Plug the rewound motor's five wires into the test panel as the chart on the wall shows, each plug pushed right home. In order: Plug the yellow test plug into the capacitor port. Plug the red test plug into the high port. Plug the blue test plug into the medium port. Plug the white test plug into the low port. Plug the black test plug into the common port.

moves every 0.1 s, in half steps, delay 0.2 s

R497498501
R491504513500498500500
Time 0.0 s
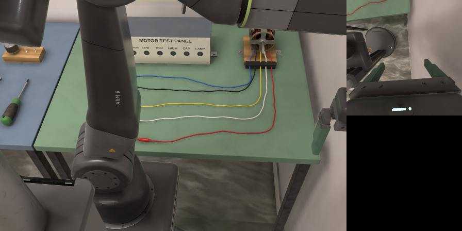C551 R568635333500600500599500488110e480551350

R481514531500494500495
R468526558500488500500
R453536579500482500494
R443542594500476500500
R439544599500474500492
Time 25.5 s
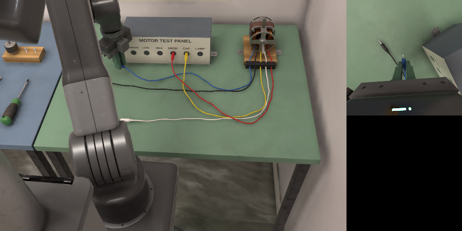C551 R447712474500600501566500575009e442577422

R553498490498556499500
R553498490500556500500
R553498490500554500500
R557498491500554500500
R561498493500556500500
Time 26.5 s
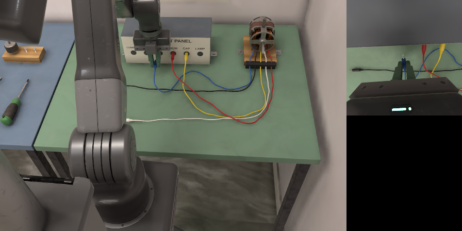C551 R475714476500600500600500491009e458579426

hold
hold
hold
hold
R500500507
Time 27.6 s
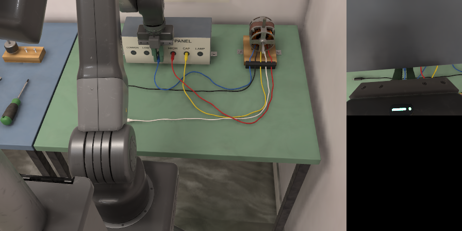C551 R476714482500600499600500491009e459582429

R502496521
R504496519
R502498518
R501498506
R500498500
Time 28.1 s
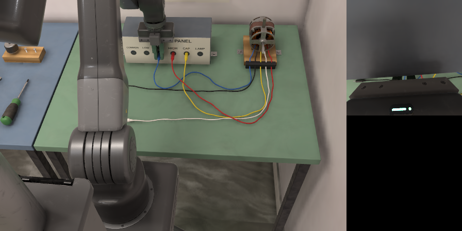C551 R476714485500600498600500491009e459584431

hold
R501496498
hold
hold
R500496500503502499519
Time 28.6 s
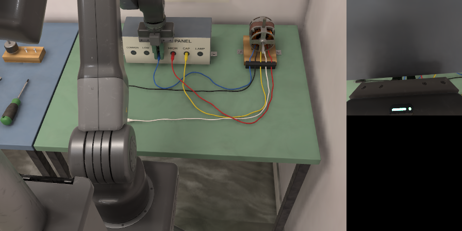C551 R476714485500600499600500491009e459583430

hold
hold
hold
R499498497500500500500
R499500497
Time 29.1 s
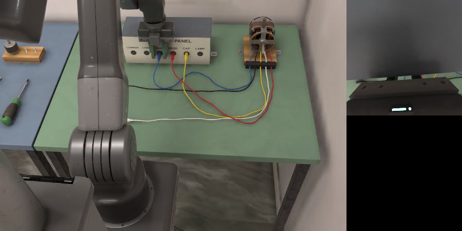C551 R476714485500600500599500490028e459583430

R500488493
R499470484
R491460464500488500500
R477466438500466500500
R468478422500450500500
R467490421500442500500
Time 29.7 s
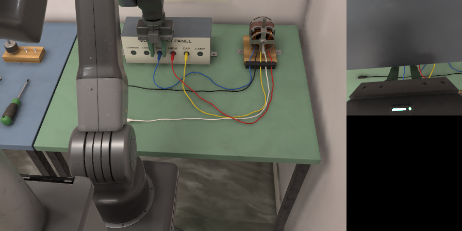C551 R475708480500600500600500497028e457576423

R466500426500440500500
R468502430500440500500
R470500431500440500500
R472500432498442499500
R470502434498442499500
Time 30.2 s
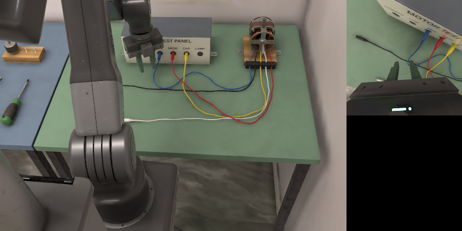C551 R466707460500600501587500548028e452568413

R470506434500440500500
R472510432499440502500
R470516431499442502500
R468522430500442500500
R468528430500442500500
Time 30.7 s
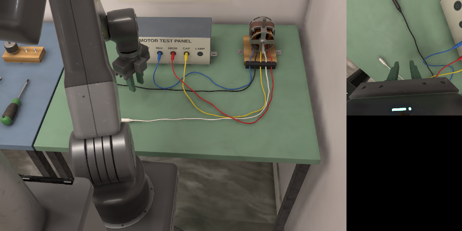C551 R459709443500600500549500587028e447565407

R472530435500450500500
R479528449500466500500
R485518468500482500500
R495508487
hold
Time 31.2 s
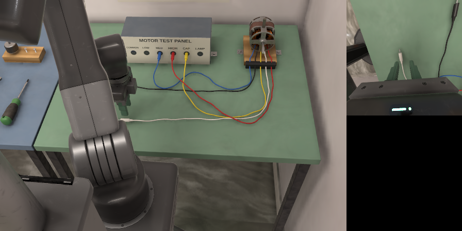C551 R452716427500600500509500600028e439567409

hold
hold
hold
R501510498
R498524499
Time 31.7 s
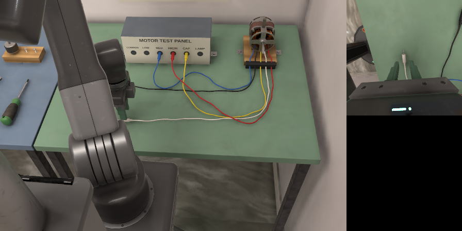C551 R451717426500600500507500600028e439568410

R498534499
R500534500
R501526498
R501518498
hold
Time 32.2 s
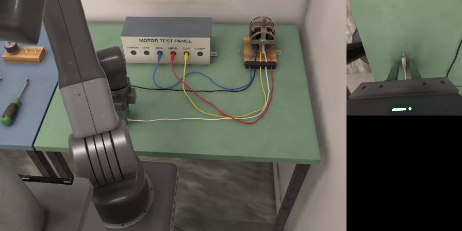C551 R451724426500600500507500600028e436574418

hold
hold
R501500498500500500471
hold
hold
hold
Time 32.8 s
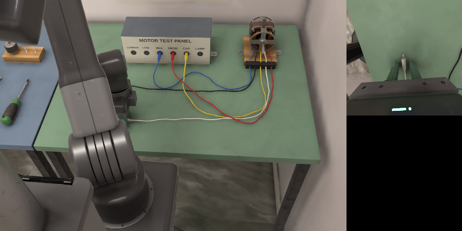C551 R451725426500600500507500600028e436576419

hold
hold
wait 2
R500476500500504500500
R502452504500510500500
R508440520500528500500
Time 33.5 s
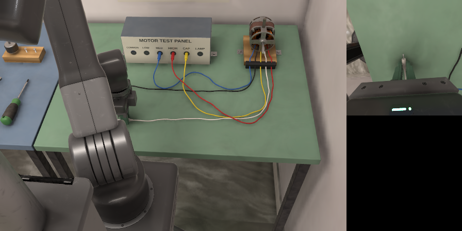C551 R451724427500600500508500600009e436574418

R513446541500548500500
R516464557500560500500
R517484563500562500500
R519496564500560500500
R519498561500560500500
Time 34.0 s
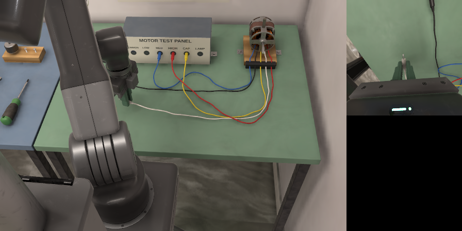C551 R454713438500600500549500587009e444567409

R517498560500560500500
R517498560502560501500
R520500560502560501500
R520498560500560500500
R517498563501560498500
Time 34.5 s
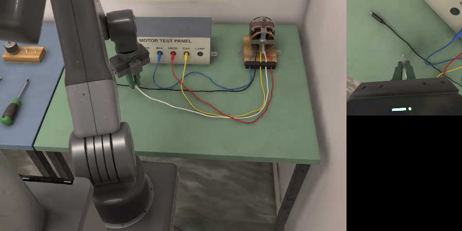C551 R459713455499600500588501548009e448571416

R517498567501560498500
R518502573500558500500
R517506575502554501500
R512508564502534501500
R507506546
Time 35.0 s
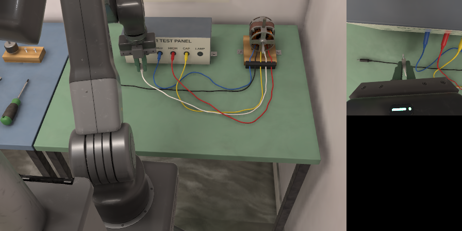C551 R463713474500600500600500496009e451577424

R503504524
R500500507501500498500
R500498500
hold
hold
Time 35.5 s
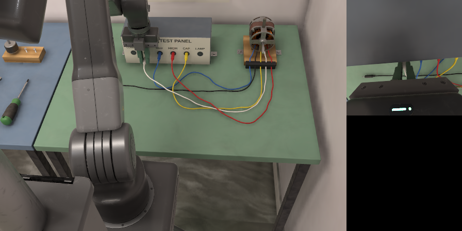C551 R464714480500600500600500490009e451580427

hold
R501498506
R502498511
R503498514
R503500514
R501500516
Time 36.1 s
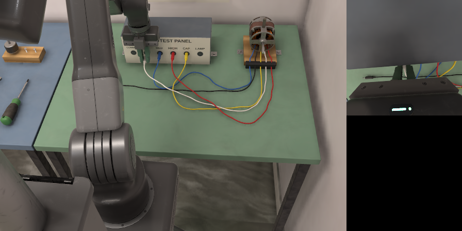C551 R464714482500600500600500490009e452581428

R500498517
R502498521
R502498521
R502498521
hold
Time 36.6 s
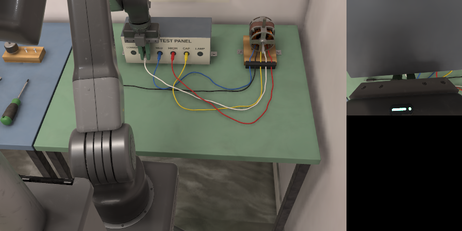C551 R465714486500600499600500490009e452584430

R501498506
R500498500
hold
R500498500
hold
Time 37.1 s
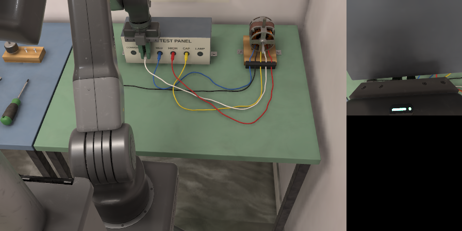C551 R465714486500600500600500490009e452583430

hold
R500498500502500501519
hold
hold
hold
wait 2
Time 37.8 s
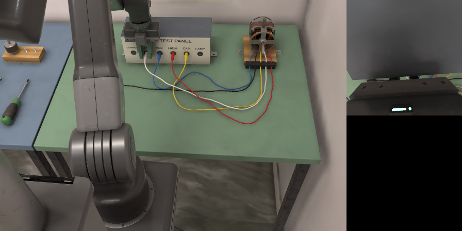C551 R465714487500600500600500490028e452583430

R499488494
R497470486
R486460478500488500500
R469464471500468500500
R456476472500452500500
R452490474500446500500
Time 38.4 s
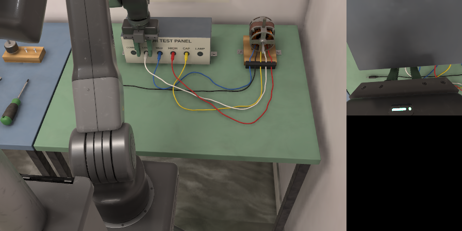C551 R463709484500600500600500497028e450578424

R453500477500444500500
R454502478500444500500
R456500479500444500500
R456502479500444500500
R458504481500444500500
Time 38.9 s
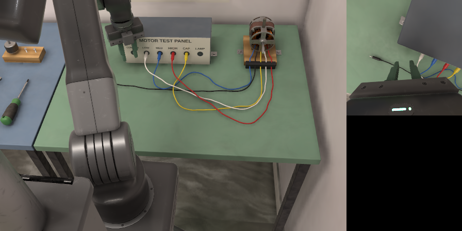C551 R450707477500600500589500546028e443575420

R458508481500444500500
R458512481500442500500
R458514481500442500500
R458518481500444500500
R457524478500444500500
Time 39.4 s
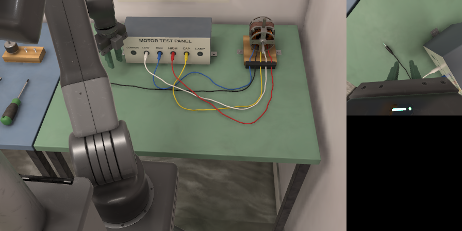C551 R439709473500600500553500585028e436575419

R460526480500450500500
R467526485500464500500
R476520489499478502500
hold
R499500497502498501500
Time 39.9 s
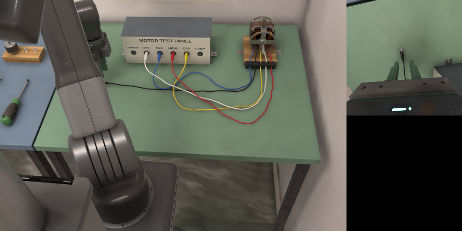C551 R428716468501600500513500599028e429578420

R502498497
hold
hold
R501510498
R501522498
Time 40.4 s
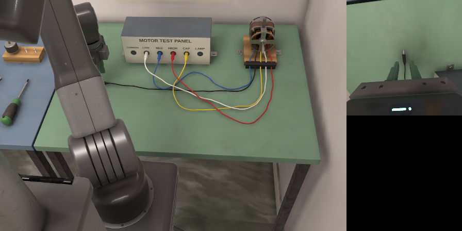C551 R427717468500600500511500599028e429578420

R501532498500502500500
R501532498
R501526498
R501518498
hold
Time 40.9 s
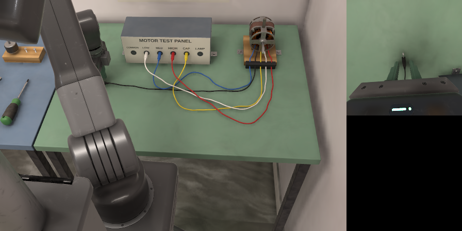C551 R427724468500600500512500599028e427583424

hold
R501498498500500500471
hold
hold
hold
hold
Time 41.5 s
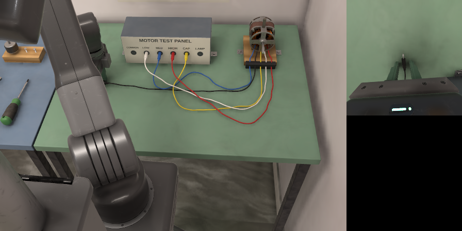C551 R427725468500600500512500599023e427584425

hold
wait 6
R504478498500502500500
R506458499500510500500
R511450498500530500500
R517456500500548500500
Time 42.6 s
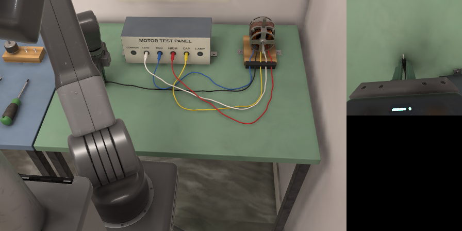C551 R428721468500600500515500599009e428581423

R525466503500556500500
R531474504500558500500
R535484505500560500500
R535490505500558500500
R537494506500558500500
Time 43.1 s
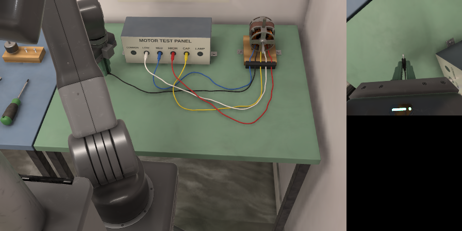C551 R434713469500600500561500579009e434576419

R535496505500558500500
R537498503500558500500
R538498504500558500500
R539498507500558500500
R537498513500558500500
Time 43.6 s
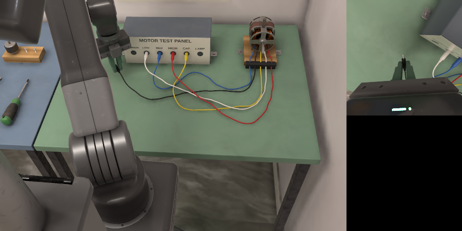C551 R444712471500600500593500537009e440576421

R535502524501558498500
R531504533501552498500
R521508536500532500500
R514506536
R506504523
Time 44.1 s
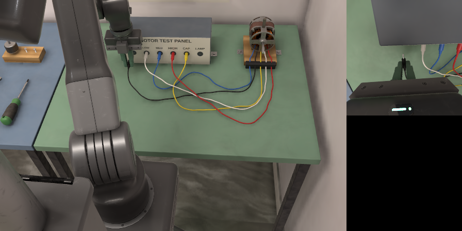C551 R452713478500600500600500491009e444579425

hold
hold
hold
R501498506
R502498511500502500500
